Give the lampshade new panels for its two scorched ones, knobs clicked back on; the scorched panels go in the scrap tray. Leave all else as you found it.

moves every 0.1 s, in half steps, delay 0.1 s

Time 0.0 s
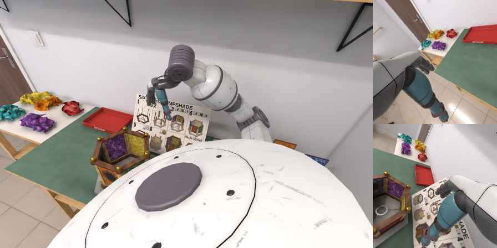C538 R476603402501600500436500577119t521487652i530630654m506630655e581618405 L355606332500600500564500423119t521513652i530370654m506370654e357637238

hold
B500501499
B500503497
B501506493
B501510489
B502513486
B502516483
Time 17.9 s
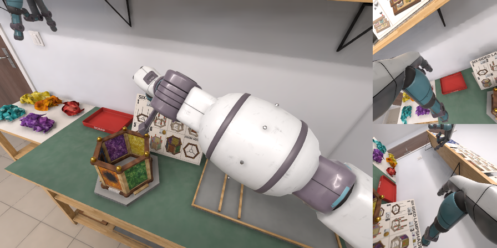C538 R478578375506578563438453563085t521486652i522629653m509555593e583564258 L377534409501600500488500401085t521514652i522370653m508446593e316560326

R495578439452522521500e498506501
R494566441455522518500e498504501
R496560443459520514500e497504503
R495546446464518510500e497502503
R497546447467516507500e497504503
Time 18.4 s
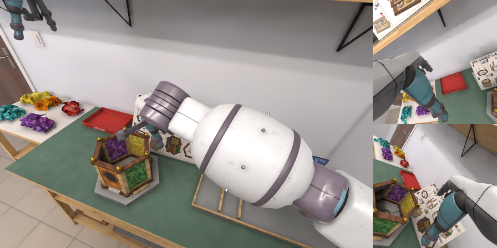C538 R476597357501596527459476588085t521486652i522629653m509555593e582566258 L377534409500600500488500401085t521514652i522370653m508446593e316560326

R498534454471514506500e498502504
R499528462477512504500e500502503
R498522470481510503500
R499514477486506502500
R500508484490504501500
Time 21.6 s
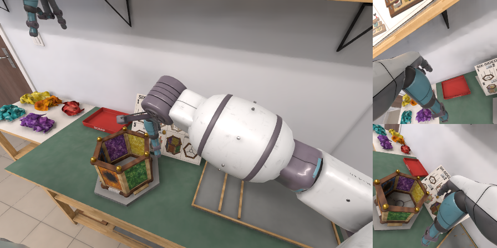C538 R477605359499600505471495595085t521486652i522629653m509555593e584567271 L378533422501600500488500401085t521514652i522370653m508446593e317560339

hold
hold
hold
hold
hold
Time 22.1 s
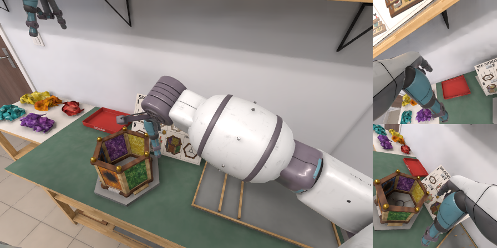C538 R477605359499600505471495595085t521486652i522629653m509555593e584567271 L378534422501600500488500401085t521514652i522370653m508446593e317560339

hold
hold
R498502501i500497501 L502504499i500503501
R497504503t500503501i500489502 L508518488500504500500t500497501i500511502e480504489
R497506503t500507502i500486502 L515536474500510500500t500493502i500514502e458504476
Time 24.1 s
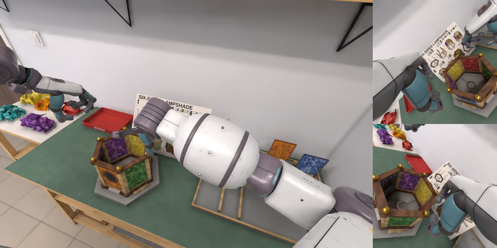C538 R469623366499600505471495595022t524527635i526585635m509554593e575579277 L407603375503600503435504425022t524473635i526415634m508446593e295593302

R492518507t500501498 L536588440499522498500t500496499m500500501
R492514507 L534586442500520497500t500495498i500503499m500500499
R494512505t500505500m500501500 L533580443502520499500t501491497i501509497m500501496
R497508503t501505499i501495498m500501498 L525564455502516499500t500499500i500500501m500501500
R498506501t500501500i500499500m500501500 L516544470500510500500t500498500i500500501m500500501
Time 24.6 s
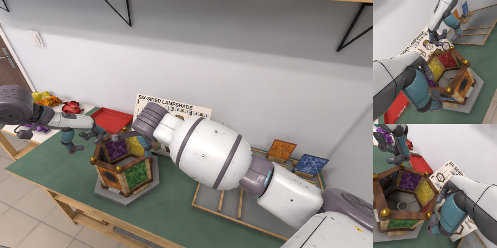C538 R467627367499600505471495595018t524530633i525584635m509554593e573581279 L416624360504600504422505438013t525467632i526420633m508446591e295601292

Rt500500499i500499500 L508522485500506500500t499502502i499495502
Rt499500500i500503501
Rt500501500i500502500 L500502500499500498500t500501500
Li500499500
L500500500
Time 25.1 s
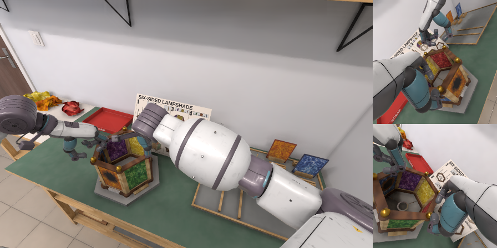C538 R467627367499600505471495595018t524531633i526585635m509555593e573582279 L417627358504600503420505440017t524468633i525415635m508446593e295602291

R500500500
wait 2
R499510498t500503500i500497500 L500510500t500497500i500504500
R500522497t500505500i500495500 L500520497t500496500i501505500
R500530497 L500526497i501505500
R502530499i501495500e500506494 L500526497t500497500i501505500
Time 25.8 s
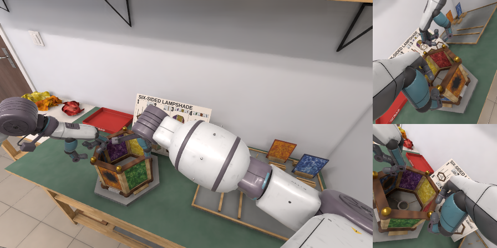C538 R467630367499600505471495595013t524535633i526582635m509555593e573583277 L417630358504600503420505440013t524466633i526419635m508446593e295603289

R500528500i501495500 L500524500i500505500
R500522500t500501500i501495500 L500520500t500498500i500505500
R500514500501500502500t500497500i500495500 L500510500t500498500i501505500
Ri500495500 Lt500502500i501505500
Ri500495500 Li501505500
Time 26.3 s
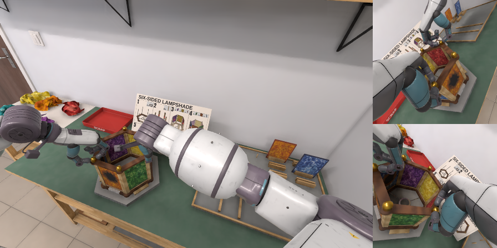C538 R467636367498600505471494595010t524535633i527575635m509555593e573585276 L417635357504600503420505440006t524463633i527426635m508446593e295604288

Ri501495500 Lt500496499i500504498m500500499
Ri501495500 L500502500t501490497i501508495m500501496
Ri500500499 Lt501485494i502511492
Rt500506498i500496497m500499498 Li502511494m500500496
Rt501511497i502492495m500499496 Lt501486495i502513494m500500496
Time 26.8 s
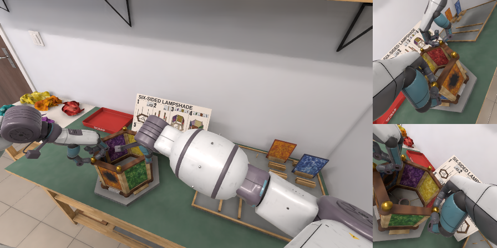C538 R467636367498600505471494595009t524533633i527570635m509555593e573585276 L417635357504600503420505440004t524461632i527428634m508446589e295604288

Rt501514495i502488494 L500504500m500500496
R498498501m500500496 L500508500m500500496
R498490501i502487494m500500496 L500510500m500500496
R498482501t501507497i502490496m500500496
R500476503t501508497i502489495m500500496 Lm500500496
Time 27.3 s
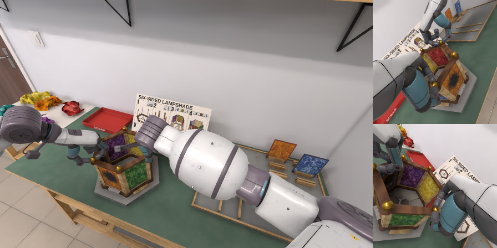C538 R467635367498600505471494595004t524537633i527570636m509554587e573584276 L417635357504600503420506440004t524461632i527429635m509446583e295604287

R501476502t501510496i502488493m500500496
R501484502t501511495i503488492m500500496
R500496500m500500496 Lm500498498
Rt500506497i501493495
Rm500501498
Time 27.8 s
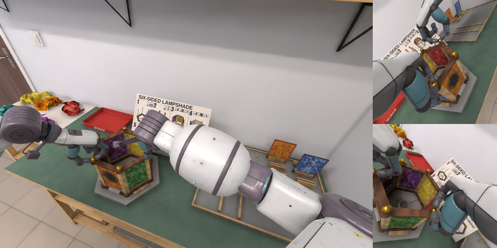C538 R467632367498600506471494595004t524537634i530568636m509554580e573583277 L417635357504600503420506440004t524461632i527428635m509445579e295604287

R500498500i499493496m500502498
R501480502
R504462499 L500508500
R517462483 L500502500
R531472463 L500498500
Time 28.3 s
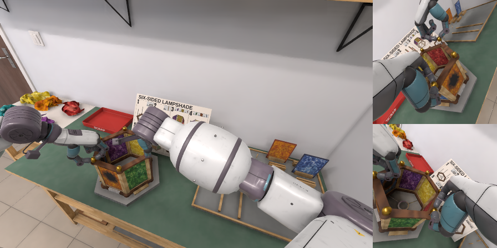C538 R468627366498600506471494595005t524537634i527569636m509556578e575580276 L417635357504600503420506440004t524461632i527428635m509444578e295604288

R548484440 L501498502
R559498425e554450419
R558526426t501507497i502492495
R550552438t501508496i502490494
R531580460i502491495 L500500500
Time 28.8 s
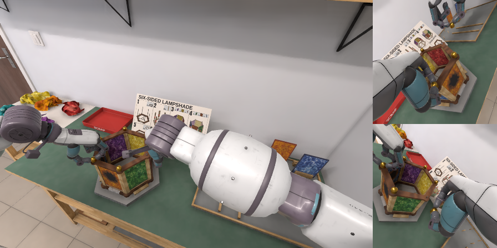C538 R481627349498600506471494595005t524537634i527569636m509556578e587571256 L417635358504600503420506440004t524461633i527429635m509444578e295604288

R513598481t500505497i501493496
R502608496
R496608501t500506497e480544499
R494606502t501508497i502491495e477546501
R493606504t501509496i502490494e476550500
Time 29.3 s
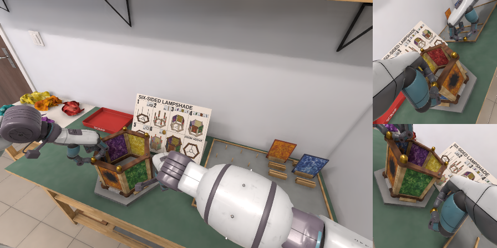C538 R484654345498600505470495595005t524537634i527569636m509556578e584581252 L417635358504600503420505440004t524461633i527429635m509444578e295604288

R495604504t501510495i503488493e473550499
R494598502500502500500t501512494i503487492e473548499
R497576503t501513494i502486491
R498552501 L500500500
R498526501t502513494
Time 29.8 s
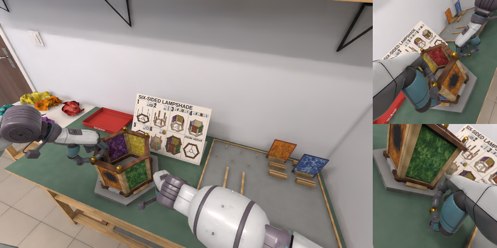C538 R483679346498600504471495596004t523537633i535567636m509556578e578591252 L417635358504600503420505440004t524461633i527429635m509444578e295604288

Rt503513494
hold
hold
R502504499t504510496i493491494 Lt503486494
Rt501504498i495496497
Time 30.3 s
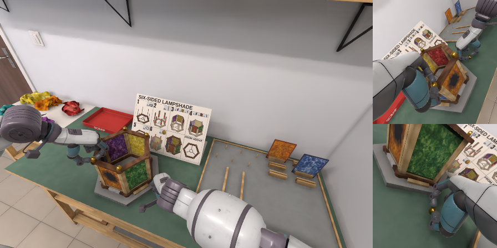C538 R483681346498600505471495596003t523537634i537566635m509556578e578592251 L417635358504600503420505440004t524461633i527429635m509444578e295604288

R500504500t500499500i502500500
hold
Rt500499500i504500500
Rt500498500i502501500
Rt500497500i499506501m500499504
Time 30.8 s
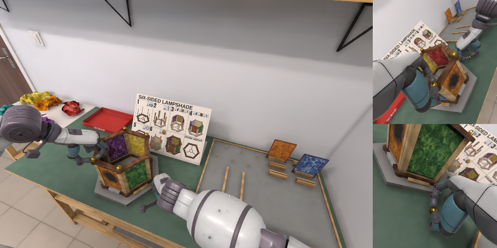C538 R483681346498600505471495596005t523536634i538567635m509556578e578592251 L417635358504600503420505440004t524461633i527429635m509444578e295604288

R500496500t501495499i495512500m500499507
R502480499t501494499i492515500m500500507
R502458499t501494500i492513500m500500507
R503430497t500497500i493507500m500500507
R503408497t500500501m500499506
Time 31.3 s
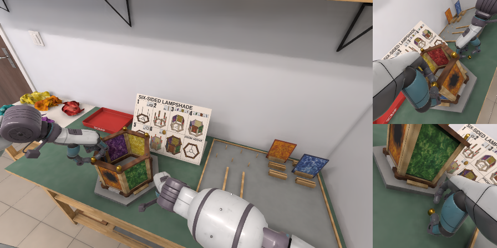C538 R483675346498600505471495596021t524528633i530584636m509555587e580589251 L417635358504600503420505440004t524461633i527429635m509444578e295604288

R506398498t500502500i497501499m500499504e528446505
R505398496t500503500e526444506
R505396496i499500500m500500501e524448506
R503398497
R501398504 Lt502490495i502509495
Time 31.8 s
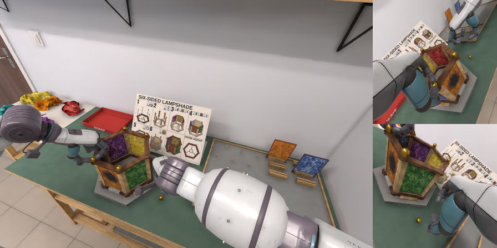C538 R484647345498600505471494596018t524531633i525585635m509554592e587575252 L417635358504600503420505440004t524461633i527429635m509444578e295604288

R497400515 Lt502489495i502510495
R486414539
R473432563
R464458584500498500500e467518584 Lt502488495
R458482592e458524589
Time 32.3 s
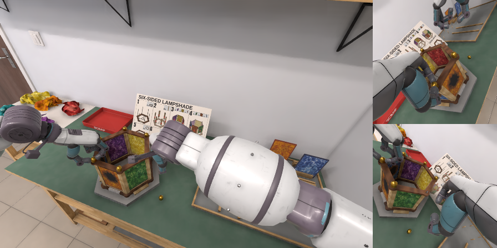C538 R480625355498600505471494596018t524531633i525585635m509554593e583573265 L417635357504600503420505440004t524461633i527429636m509444578e295604288

R458496595
R458498595 Lt502487494i502511494
R458500595 Lt502486493i502512493
R458502595502500499500 Lt502490496i502509496
R459502588 Lt501492497i501506497
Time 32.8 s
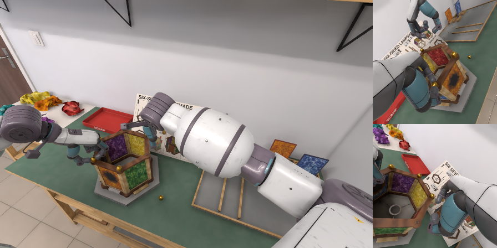C538 R468624381498600504470495595018t524531633i525585635m509554593e568580288 L417635358504600503420505440004t524461633i527429635m509444578e295604288

R465506575e452508557
R478518551 Lt501494497i501505497
R490526525 Lt501492497i501507497
R500522506
hold
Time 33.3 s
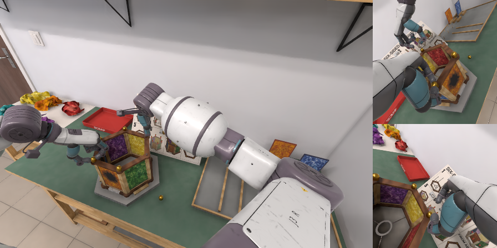C538 R461628395499600504470495595018t524531633i525585635m509554593e560583296 L417635358504600503420505440005t524461633i527428635m509444578e295604288

hold
Lt501494497i501505497
hold
hold
R503510500t500503500i500496500
R504520502t500504500i500495500
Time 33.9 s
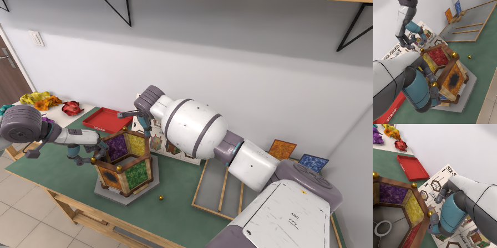C538 R462628395498600505470494595018t524531633i525585635m509554593e560583296 L417635358504600503420505440005t524461633i527428635m509444578e295604288

R504528502i501495500
R503530500t500503500i500495500
R502528499i500495500
R500522500t500502500i500495500
R500512500t500503500i501495500
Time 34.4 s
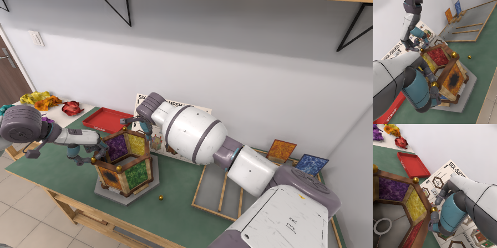C538 R462635395498600505470495595009t524536633i526577636m509554593e560586294 L417635358504600503420505440005t524461633i527428635m509444578e295604288

Rt500498500i501495500
Ri500495500
Rt500499500i500499500
Rt501506498i501496497m500500499
Rt501512496i502491495m500499496
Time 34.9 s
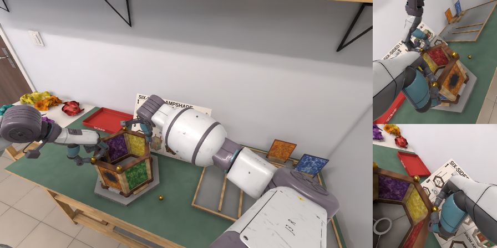C538 R462636395498600505470495595007t524536633i527572635m509554592e560587294 L417635358504600503420505440005t524461633i527428635m509444578e295604288

Rt502515494i503488493
Rm500500496
R500504500t502514495i502487494m500500496
R498508501i501486493m500500496 L500498500
Rm500500496 L500492500
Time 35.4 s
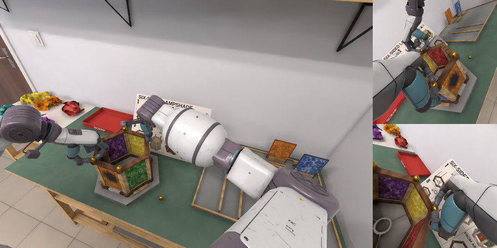C538 R462636395498600506470494595004t524538633i529571635m509554586e560587294 L417635358504600503420505440005t524461633i527428635m509444578e295604288

R500510500m500500496 L500482500t501493497i501506498
L501478502t501491497i501508497
Ri502487493m500500496 L501480502t501493497i501506497
hold
Lt501494497i501505497
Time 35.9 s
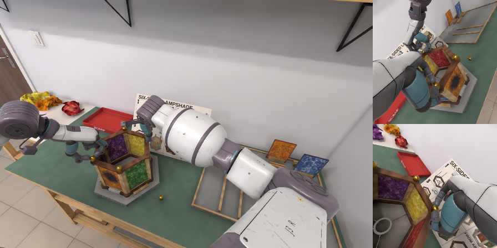C538 R462637395498600505470494595004t524538633i529571635m509554580e559587294 L417631357504600503420505440004t525461633i527428636m509444578e295603289

Rm500502499
R500508500
hold
hold
L500498503
hold
